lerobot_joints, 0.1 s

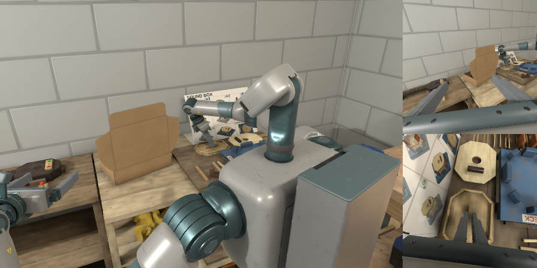R joints 88 25 -91 52 -110 104 129, 762 -371 45, -11 -42 -90, -97 24 0, 11. L joints 12 45 44 124 -82 81 -14, 511 435 288, 77 -61 -17, -62 -79 3, 128. Torso joints 614. Base. Camera -312 508 737, 73 -55 -41, -61 -79 -2
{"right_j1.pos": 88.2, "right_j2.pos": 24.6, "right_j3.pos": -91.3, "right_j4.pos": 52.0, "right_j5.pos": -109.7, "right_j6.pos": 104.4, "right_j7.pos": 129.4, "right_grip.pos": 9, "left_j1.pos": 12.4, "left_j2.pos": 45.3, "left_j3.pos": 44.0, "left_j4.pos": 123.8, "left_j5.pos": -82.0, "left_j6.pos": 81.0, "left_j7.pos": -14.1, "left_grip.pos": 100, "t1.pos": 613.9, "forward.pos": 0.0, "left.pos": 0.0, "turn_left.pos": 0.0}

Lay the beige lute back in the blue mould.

{"right_j1.pos": 89.6, "right_j2.pos": 25.1, "right_j3.pos": -91.0, "right_j4.pos": 52.9, "right_j5.pos": -109.2, "right_j6.pos": 105.9, "right_j7.pos": 129.2, "right_grip.pos": 0, "left_j1.pos": 12.4, "left_j2.pos": 45.2, "left_j3.pos": 44.1, "left_j4.pos": 123.8, "left_j5.pos": -81.9, "left_j6.pos": 81.1, "left_j7.pos": -14.1, "left_grip.pos": 100, "t1.pos": 614.0, "forward.pos": 0.0, "left.pos": -0.1, "turn_left.pos": 0.0}
